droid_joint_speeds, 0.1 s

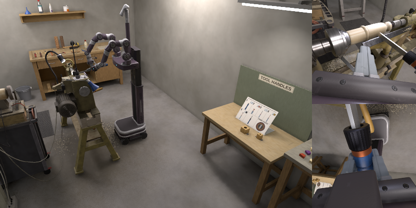R joints 3 15 52 77 21 48 -20, 414 -150 470, -16 28 -95, -1 -96 -28, 35. L joints -10 -4 84 77 146 47 14, 513 15 531, 74 -55 -38, -60 -80 -1, 0. Torso joints 975. Base. Camera 988 2731 1524, -41 -77 -49, -88 47 0

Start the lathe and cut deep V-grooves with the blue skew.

[-0.01, 0.08, -0.04, -0.08, -0.01, 0.03, 0.02, 1.00, 0.00, 0.00, 0.00, 0.00, 0.00, 0.00, 0.00, 1.00, 0.000, 0.000, 0.000, 0.00]
